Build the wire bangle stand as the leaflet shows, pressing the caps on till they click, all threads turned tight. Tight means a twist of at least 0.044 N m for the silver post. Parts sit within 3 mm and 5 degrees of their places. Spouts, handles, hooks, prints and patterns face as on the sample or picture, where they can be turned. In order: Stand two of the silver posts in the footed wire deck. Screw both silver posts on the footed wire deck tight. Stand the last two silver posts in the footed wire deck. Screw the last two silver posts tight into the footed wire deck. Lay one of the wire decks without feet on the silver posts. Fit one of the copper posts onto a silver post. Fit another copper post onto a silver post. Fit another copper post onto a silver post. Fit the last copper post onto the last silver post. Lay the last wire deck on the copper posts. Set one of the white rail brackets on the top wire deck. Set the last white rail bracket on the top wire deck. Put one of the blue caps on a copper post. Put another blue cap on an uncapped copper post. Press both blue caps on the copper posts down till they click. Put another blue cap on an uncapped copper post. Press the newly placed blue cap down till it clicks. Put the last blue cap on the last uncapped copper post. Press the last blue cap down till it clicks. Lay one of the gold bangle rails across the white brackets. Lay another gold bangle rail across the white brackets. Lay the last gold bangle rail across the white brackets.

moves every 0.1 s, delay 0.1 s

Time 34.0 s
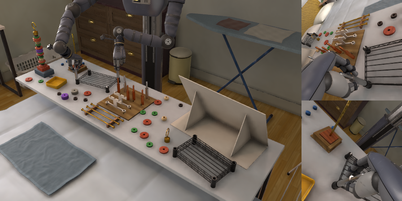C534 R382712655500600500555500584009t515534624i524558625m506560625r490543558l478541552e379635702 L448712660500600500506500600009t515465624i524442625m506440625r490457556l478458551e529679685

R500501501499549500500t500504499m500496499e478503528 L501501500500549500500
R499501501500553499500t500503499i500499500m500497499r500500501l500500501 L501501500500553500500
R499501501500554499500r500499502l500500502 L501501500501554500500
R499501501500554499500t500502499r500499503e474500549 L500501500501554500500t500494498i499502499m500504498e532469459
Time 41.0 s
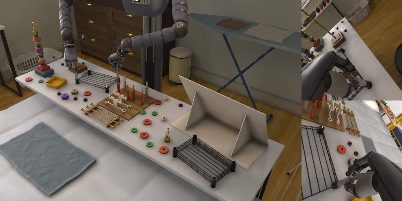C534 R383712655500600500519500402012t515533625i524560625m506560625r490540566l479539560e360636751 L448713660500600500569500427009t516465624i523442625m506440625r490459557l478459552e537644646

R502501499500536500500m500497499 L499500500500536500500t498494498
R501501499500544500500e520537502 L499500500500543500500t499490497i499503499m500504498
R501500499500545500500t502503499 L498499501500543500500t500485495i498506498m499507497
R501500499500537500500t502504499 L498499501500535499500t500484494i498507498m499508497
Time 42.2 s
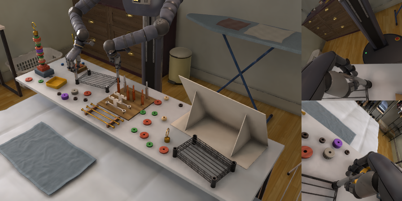C534 R383712654500600499438499422014t516533624i524562625m506561625r490540566l479539560e371655750 L448713660500600500492500400009t516465624i524441625m506439625r490457556l478459551e515641650

R500500500500490500500t500496500m500503499 L499499501500490500500t500502500i500497500m500497500
R499500500500480500500t499497501m500502501 L499500501500480500500t500503500i500496500m500496500
R499501501500466500500 L500500501500467500500e533504492
R499500501500457500500 L501500501500459500500t500502500i499497500m500499500
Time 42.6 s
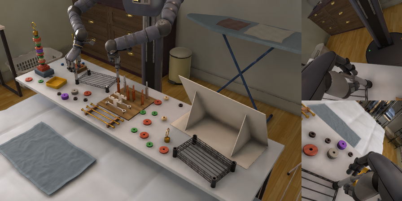C534 R383713654500600500451500413022t516528624i524566625m506565624r490540566l479539560e369652752 L448713660500600500507500400014t516467624i524438625m506437625r490457556l478459551e519643649

R500499501500457500500m501500500e480464498 L501500500501460500500t499502500i500498500r500501502l500501501
R501499501500461500500e481461489 L501500500501463500500t499503500i500498500m500499500r500503504l501503503
R498499501500465499500e485466485 L501500500500466500500r500502506l501502505
R497499501500469499500 L501500501500470500500r500501504
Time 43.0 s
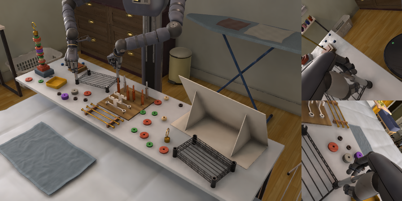C534 R383713655499600500515500401023t515527624i524566625m507565625r490540566l479539560e359635750 L448712660500600500565500424020t516470624i524435625m506435625r490459559l478461553e538644646

R498499500500471500500 L500500501500472500500t499501500r500500502
R499499500500470500500 L500500501500471500500r500500502l500500502
R500500500500466499500 L501500501500468500500r500500502e519505504
R501500500499463499500 L501500501500466500500t500501500l500500502
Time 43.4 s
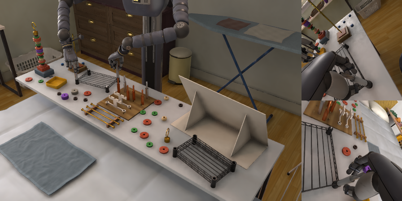C534 R382713655499600500556501417023t515527624i524566625m507565625r490540566l479539560e359634745 L448713660500600500591500458022t515471624i524435625m506434625r490460563l479461557e546645646

R500499499499460500500 L500500501500463500500r500500502
R500499500500458500500 L500500500500460500500r500500502l500500502
R499499500500455500500 L500500500500456500500
R499500500500452500500e516503455 L500500499500453500500r500500501
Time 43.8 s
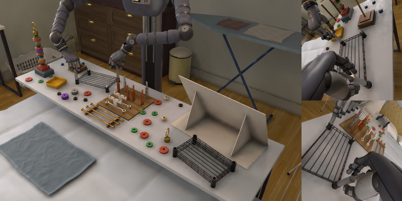C534 R382713655500600500593500463023t515527624i524566625m507565625r490540566l479539560e364639732 L448713661500600501599500512023t515472624i524435625m506434625r490460565l478461559e551656654

R500500499500450501500 L499500500500452500500
R499500499500450501500 L499500500499452500500
R499501499501450501500e524494454 L499500500499452499500
R499500499501450501500 L499500500500452499500
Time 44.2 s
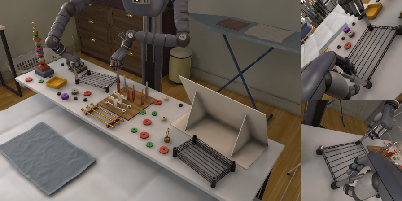C534 R382713655501600499594500533023t515527624i524566625m507565625r490540566l479539560e373638713 L448712661499600501568500573023t515472624i524435625m506434625r490460566l478461560e544670668

R499499499500456501500 L500501500500458499500
R499500500500466501500 L500501501500467499500e471511522
R499500500500478501500 L500501501499478499500
R500500500500490501500 L500500501499490499500
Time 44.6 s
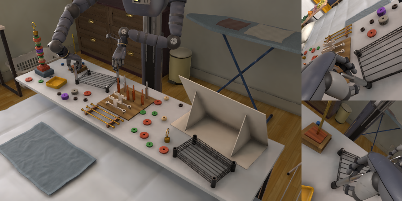C534 R381712654501600499564500577023t515527624i524566625m507565625r490540566l479539560e378637704 L447712660499600501524499597023t515472624i524435625m506434625r490460566l478461560e534675677

hold
L501500500500500499500
hold
L500500500
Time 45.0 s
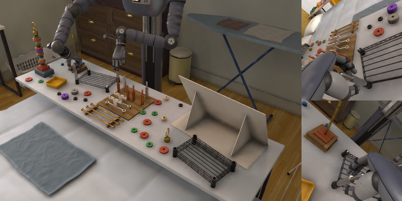C534 R381712654500600499557500582023t515527624i524566625m507565625r490540566l479539560e379636703 L447712661499600500515500599023t515472624i524435625m506434625r490460566l478461560e532676679

Rt500505500i500495500m500496500 Lt500496500i500504500m500504500
R500500500500501500500 L500500500500501500500
R500500500500505500500t500505500i500495500m500496500 L500500500500505500500i500504500m500504500
R500500500500510500500t500504499i499497499l500500499 L500500501500510500500t500497500i500503500m500504500
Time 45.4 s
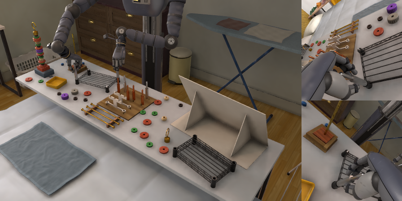C534 R381712654500600499560501580014t515532624i524561626m507562625r490540566l479539560e379637704 L447713661500600500518500598015t515469624i524438625m506438625r490460566l478461560e532676678

R500500501500522500500t501516495i499492497m499493497r500501498l500500498 L500500500500522500500t501492498i499504499m500504499l501500499
R500500501500538500500t502524491i498488496m499489495r500500497l501500497e483501522 L500500500500537500500t500499500i500501500m500502500l501500500e531485473
R500500502500548500500i498489496m499489495 L501500500500548500500t500492498i499503499m500504499r500500499l501500499
R501500502500552499500t503524490i498489496m499489495r500500497l501501497 L501500500501551500500t501483494i499508498m500508497r500500497l500500498
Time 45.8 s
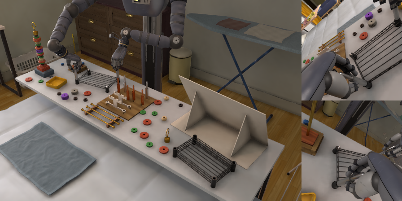C534 R381713655499600500586501551008t515536624i524558625m506560624r490540564l479539558e375637708 L447713661500600500554500584012t516467624i523440625m506440625r490460566l479461559e539673672

R501500502500552499500t503522490i498490496r500500497 L501500500501552501500t503473488i498513495m499512494e528467464
R502500501500552500500t503520492i499492497m500491496l500500498 L501500500501552501500t502477490i498511496m499510495r500500497l501500497
R502500501500550500500t502517494m500492497r500500497l500500498e480494549 L501499500501550501500t501479492m500511495r500500497
R502499501499547499500t502515495i499493498m500493498l500500498 L501499499501545501500t501481493i498509497m500510496l501499497
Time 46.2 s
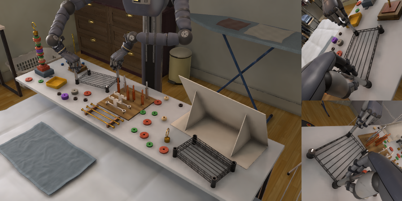C534 R382713655499600501595501470008t515536623i524557624m506560624r491540561l479540555e364637732 L448713661500600500599500516008t516464623i523442625m505441625r490460562l479461556e551655654

R502500501499543499500t502514495i498495498m500494498r500500497l500501498 L501499499500542501500t501483494i499508497m500509496r500500497
R502500501499539500500t501511496m500495498r500501497l500501498 L501500498500538500500t500486495i499507498m500507497l500500498
R502500500500535500500t501509497i499496499m500496498l500501498 L500500498500535500500t500489497i499506498m500506498r500499497l500500498
R502500500500534500500t501508498i499496499e493486515 L500499498500533500500t499493498i499504499m501504499
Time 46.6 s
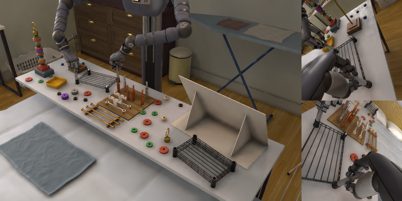C534 R382713655500600500563500422009t515535623i523558625m506560625r491541557l479541552e359634744 L448713660500600500592500461009t516465624i523442625m506441625r491460559l479461553e545643645

R502500500500532500500t501510497r499501499l500501499 L500499499501532500500t499494498l500499498
R502500500499530500500t501510497e499501512 L500500499501530500500t499495498i500503499m500503498r499499498
R502500500500529500500t501511496r499501499e504514514 L499500500501529500500t499496499i500502499m500503498r499499499
R502500500500531500500r500502499e509525515 L500500500500531500500t499497499m500502499r499499500l500499500
